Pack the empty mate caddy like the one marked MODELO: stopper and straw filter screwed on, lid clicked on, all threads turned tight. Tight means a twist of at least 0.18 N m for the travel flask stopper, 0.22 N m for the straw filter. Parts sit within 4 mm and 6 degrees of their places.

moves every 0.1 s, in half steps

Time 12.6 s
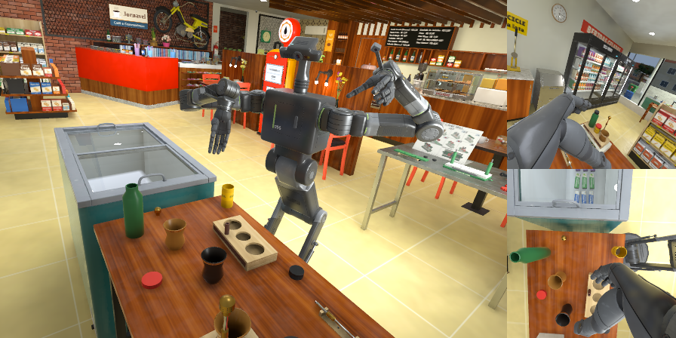C522 R470586521490557418493581558084t515498624i521597625m504597625r488597622l472598606e431561599 L585520477421548462469522592096t515512623i521394624m504394625r487393622l472396602e676550535

R529564512512546477500
R521550519512548479500
R511538528510550480500
R505526534509550481500
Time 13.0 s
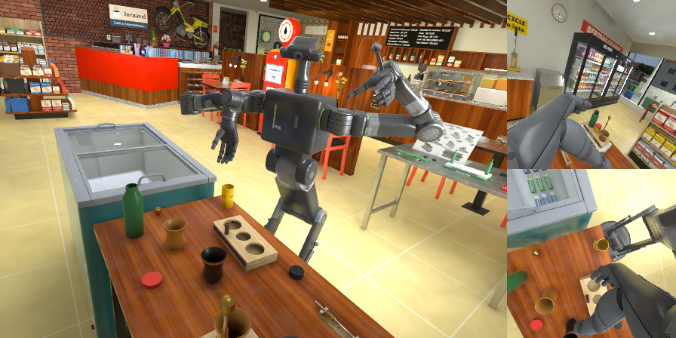C522 R474597526472566430527575560084t515498624i521597625m504597625r488597622l472598606e432565595 L585520477421548462469522592096t515512623i521394624m504394625r487393622l472396602e676550535

R499520538509548481500
R498520540510548480500
R499526542510548478500
R504536545510544472500
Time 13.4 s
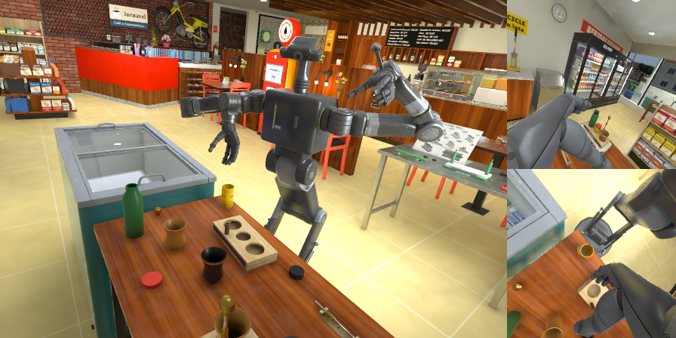C522 R474601534462574445554567551084t515498624i521597625m504596625r488597622l472598606e432569599 L585520478421548462469522592096t515512623i521394624m504394625r487393622l472396602e676550535

R509548548511538467500
R512560551511534461500
R516566551509532457500
R516568551509530457500e504552587
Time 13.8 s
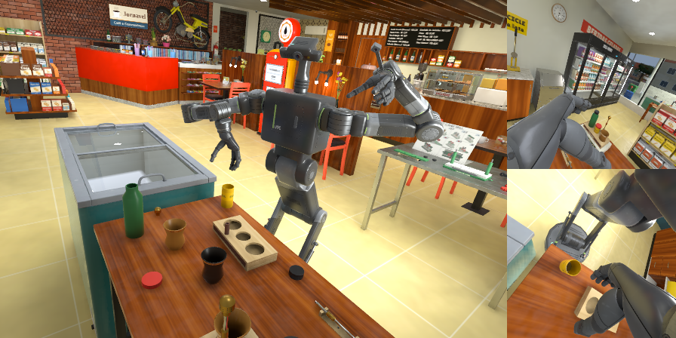C522 R478616547474589461585540535084t515498624i521597625m504596625r488597622l472598606e431578613 L585520478421548462469522592096t515512623i521394624m504394625r487393622l472396602e676550535

R516570551509530457500
R516570551508530458500
R516572551508528460500
R513568540508524466500
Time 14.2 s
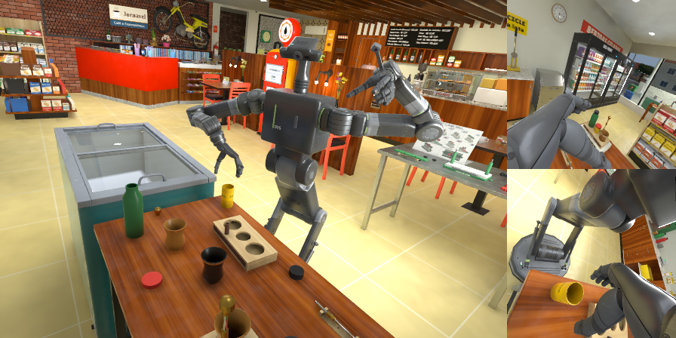C522 R483632559495596471598510516084t515498624i521597625m504596625r488597622l472598606e433586633 L585520478421548462469522592096t515512623i521394624m504394625r487393622l472396602e676550535

R508562527506518473500
R506548511503510484500
R502534499500504494500
R498516494
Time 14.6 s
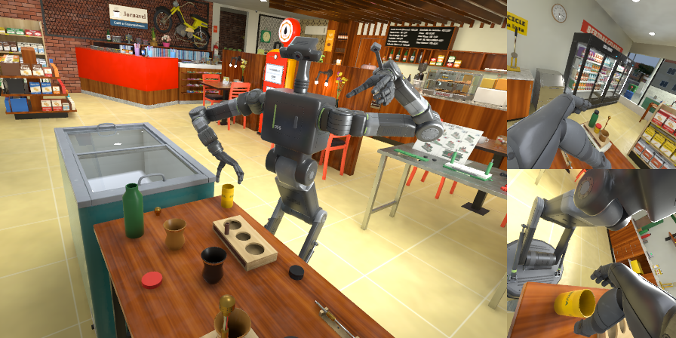C522 R485641561503596473600500509084t515498624i521597625m504596625r488597622l472598606e436589640 L585520478421548462469522592096t515512623i521394624m504394625r487393622l472396602e676550535

R499504496
hold
R498500501
R497502499
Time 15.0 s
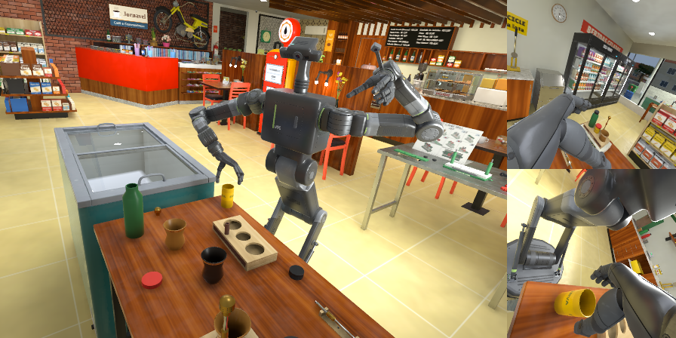C522 R485641561502596472600500510084t515498624i521597625m504596625r488597622l472598606e436589640 L585520478421548462469522592096t515512623i521394624m504394625r487393622l472396602e676550535

R499512496
R499524492
R499534490
R498536488
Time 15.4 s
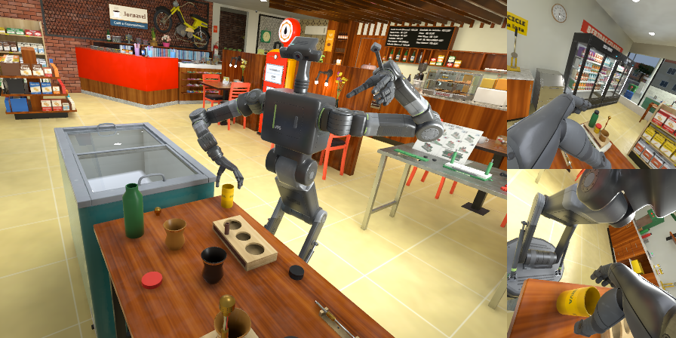C522 R485647559502596473600500510084t515498624i521597625m504596625r488597622l472598606e437592639 L585520478421548462469522592096t515512623i521394624m504394625r487393622l472396602e676550535

R499530490
R499524492
R498518494
R498514494
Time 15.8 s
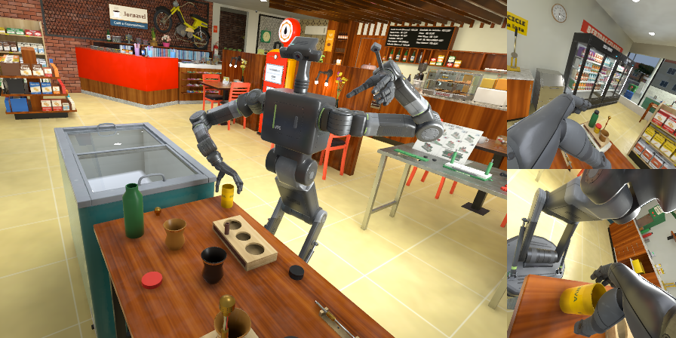C522 R485652558502596473600500510084t515498624i521597625m504596625r488597622l472598606e438595637 L585520478421548462469522592096t515512623i521394624m504394625r487393622l472396602e676550535

R499508496
hold
hold
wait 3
R496498499
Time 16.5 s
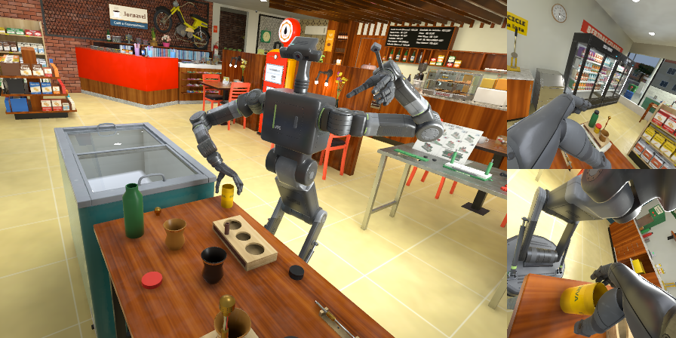C522 R485653557502596472600500510084t515498624i521597625m504596625r488597622l472598606e438595637 L585520478421548462469522592096t515512623i521394624m504394625r487393622l472396602e676550535

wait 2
R497500499
hold
Rt500503500i500497500m500497500r500497500
Rt500509500i500491500m500492500r500492500l501496502
Rt500512500i500488500m500488500r500488500l501492503
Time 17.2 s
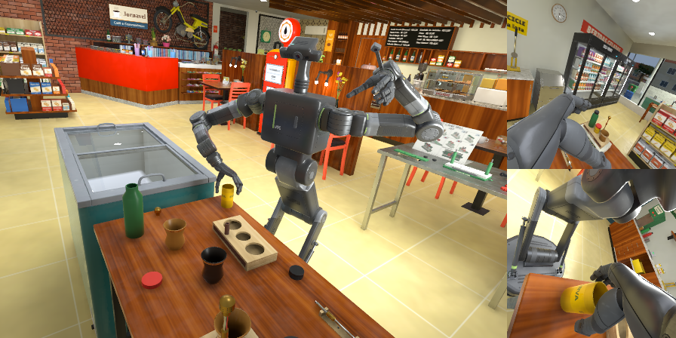C522 R485653557502596472600500510077t515501624i521593625m504593625r488593622l472597606e438595637 L585520478421548462469522592096t515512623i521394624m504394625r487393622l472396602e676550535

Rt500512500i500488500m500488500r500488500l500491503
Rt500511500i500488500m500488500r500488500l500490502
Rt500510500i500488500m500488500r500488500l500488501
Rt500509500i500488500m500488500r500488500l500488500
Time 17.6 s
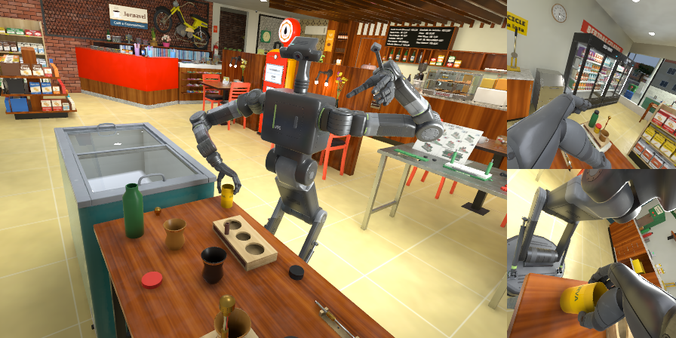C522 R485653557502596472600500510051t515513625i521579625m504579625r488579622l472585609e438595637 L585520478421548462469522592096t515512623i521394624m504394625r487393622l472396602e676550535

Rt500503500i500499500m500501500r500497500l500493500
Rt500512498i500498499m500501499
Rt501521496i500494498m500499498
Ri499491498m500495498
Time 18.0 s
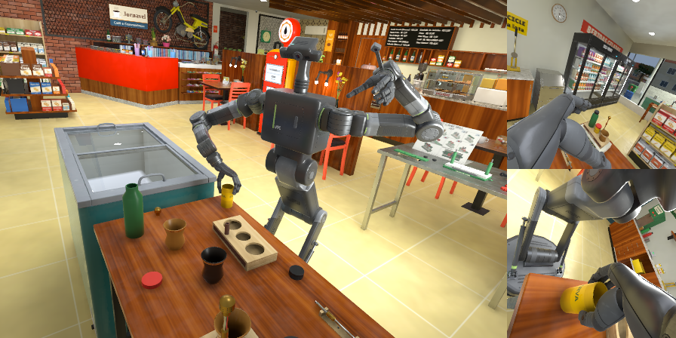C522 R485653557502596472600500510049t515516624i521579625m504580626r488574622l472576610e438595637 L585520478421548462469522592096t515512623i521394624m504394625r487393622l472396602e676550535

Rt501519497i499486498m500490498r500499500l500499500
Rr500497500l500497500
hold
hold
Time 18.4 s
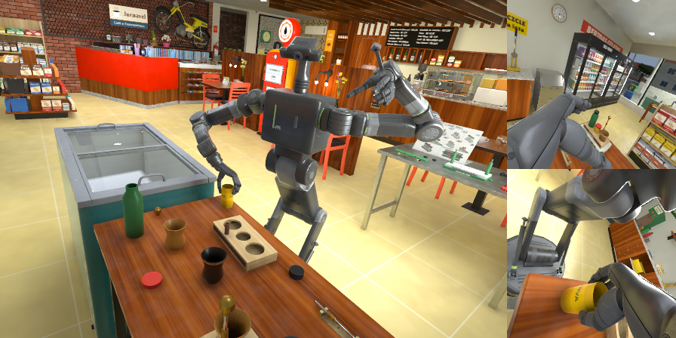C522 R485653557502596472600500510048t515515624i521578625m503578625r488572622l472573610e438595637 L585520478421548462469522592096t515512623i521394624m504394625r487393622l472396602e676550535

hold
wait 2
R497496499
R497486499
R499474496
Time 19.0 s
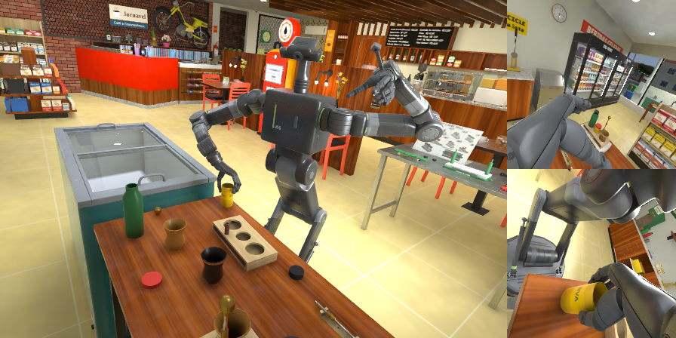C522 R485651557502596473600500510048t515515624i521578625m503578625r488572622l472573610e438595637 L585520478421548462469522592096t515512623i521394624m504394625r487393622l472396602e676550535

R502462487500504500500
R508452472497508499500
R517452446494516500500
R523456426492526501500
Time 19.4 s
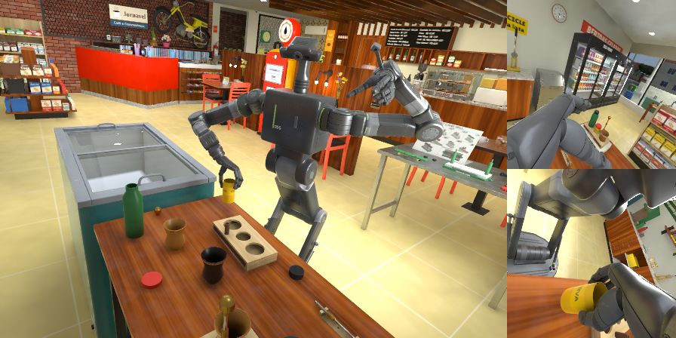C522 R487643551501595470600500503048t515515624i521578625m503578625r488572622l472573610e437594633 L585520478421548462469522592096t515512623i521394624m504394625r487393622l472396602e676550535

R528462411494530500500
R530470409494530500500
R530480404496530499500
R530492404497530497500
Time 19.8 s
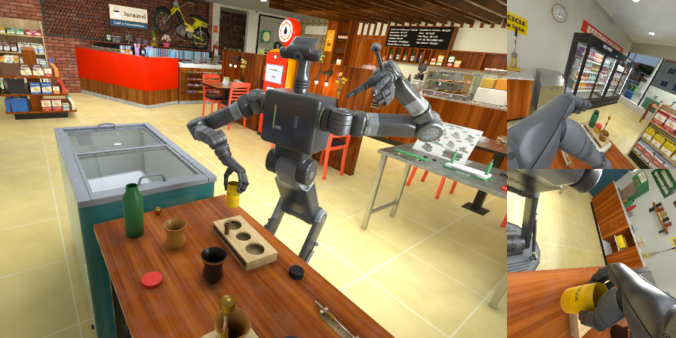C522 R494636529493594467598500478048t515515624i521578625m503578625r488572622l472573610e438598617 L585520478421548462469522592096t515512623i521394624m504394625r487393622l472396602e676550535

R532496402499530496500e525520412
R530498402501530497500e528514411
R529498400503530497500
R530500402504530499500
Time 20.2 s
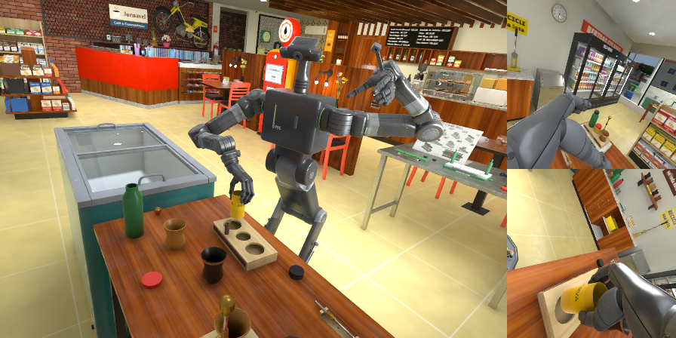C522 R501636507488595471590498457048t515515624i521578625m503578625r488572622l472573610e445602598 L585520477421548462469522592096t515512623i521394624m504394625r487393622l472396602e676550535

R530500404504530499500
R529502407504530499500
R523508421504526499500
R517514440502520499500
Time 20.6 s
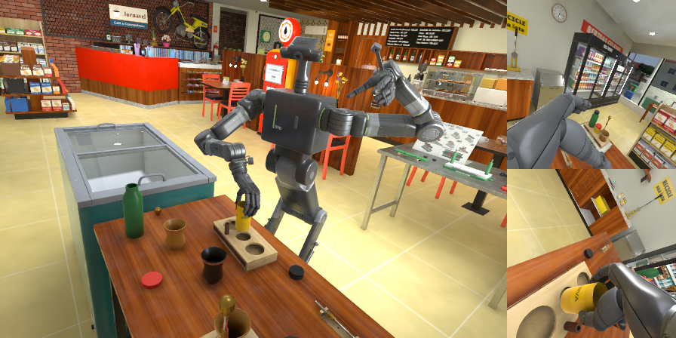C522 R507637489484596478580500440048t515515624i521578625m503578625r488572622l472573610e455603580 L585520477421548462469522592096t515512623i521394624m504394625r487393622l472396602e676550535

R508522466
R500524487500504500500
R497516499
R498506501
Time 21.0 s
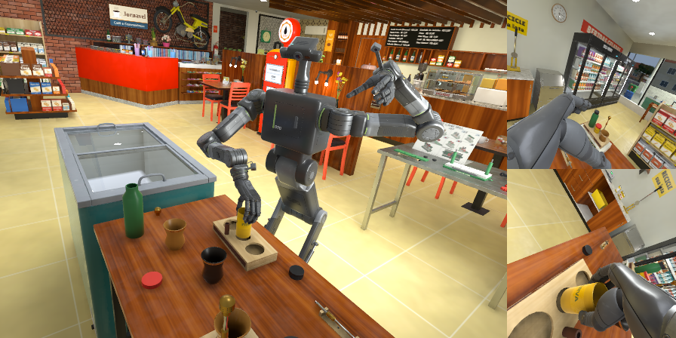C522 R507641486483596479578500437048t515515624i521578625m503578625r488572622l472573610e459605577 L585520478421548462469522592096t515512623i521394624m504394625r487393622l472396602e676550535

hold
hold
hold
R499504503
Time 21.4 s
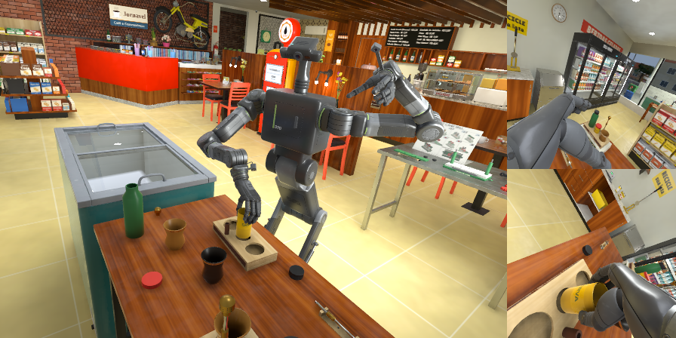C522 R508641486483596478578500437048t515515624i521578625m503578625r488572622l472573610e459605577 L585520477421548462469522592096t515512623i521394624m504394625r487393622l472396602e676550535

R499508503
R499510503502500499500
R499510503
R501510502
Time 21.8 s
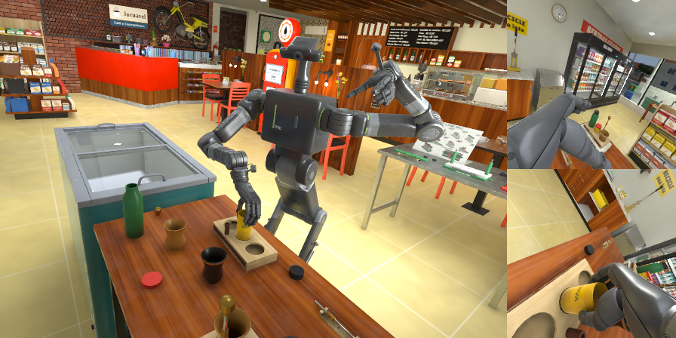C522 R508643486483596479578500437048t515515624i521578625m503578625r488572622l472573610e460606577 L585520477421548462469522592096t515512623i521394624m504394625r487393622l472396602e676550535

R498510501
R498510501
R498510501
R498510501e499496498
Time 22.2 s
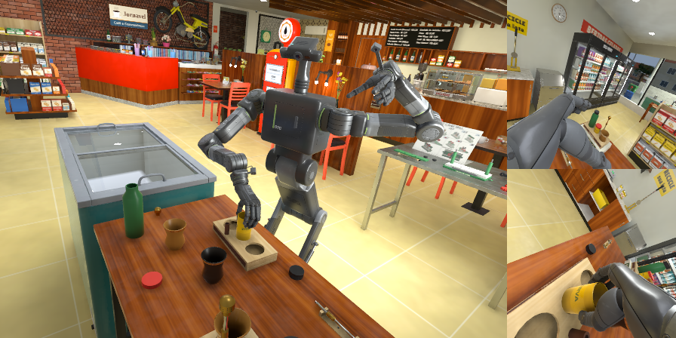C522 R508646486483596479578500437048t515515624i521578625m503578625r488572622l472573610e460607578 L585520477421548462469522592096t515512623i521394624m504394625r487393622l472396602e676550535

R498510501e499496498
R496510501e502502499
R498512501
R498510501
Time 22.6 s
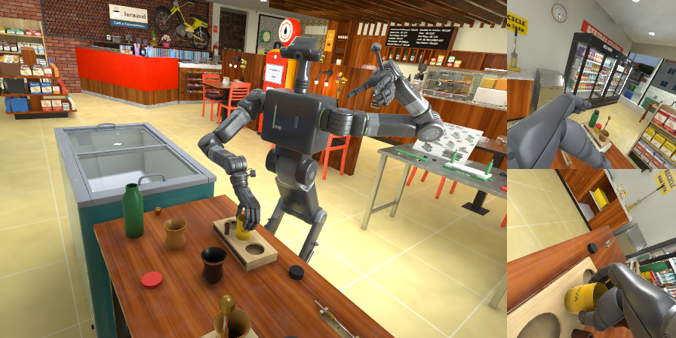C522 R508648486483596479578500437048t515515624i521578625m503578625r488572622l472573610e460607578 L585520477421548462469522592096t515512623i521394624m504394625r487393622l472396602e676550535

R498508501
R498510501
R498510501
R498508501
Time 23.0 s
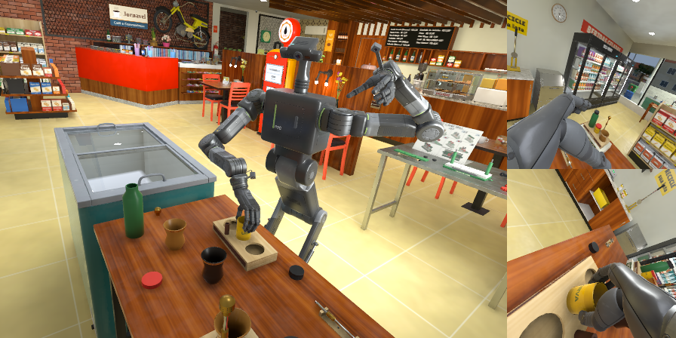C522 R508650486483596479578500437048t515515624i521577625m503578625r488572622l472573610e461608579 L585520477421548462469522592096t515512623i521394624m504394625r487393622l472396602e676550535

R498506501
R498498501
Rm501493499r500497499
hold
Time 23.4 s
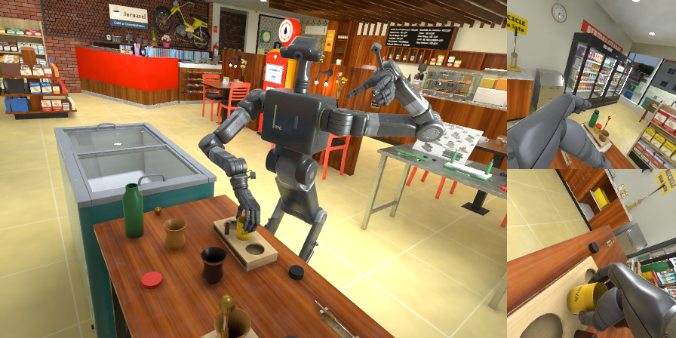C522 R508650486483596479578500437048t515515624i521578625m504578625r487571622l472573610e461608579 L585520477421548462469522592096t515512623i521394624m504394625r487393622l472396602e676550535

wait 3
Rt501515498i500492499m501495499r500499500
Rt500504500i500498500m500498500
Rt500499500i500501500m500501500r500501500l500501500
Rt500499500i500501500m500501500r500502500l500502500
Rt500499500i500502500m500502500r500503500l500503500
Rt500498500i500502500m500503500r500503500l500503500
Rt500494500i500506500m500506500r500508500l500508500
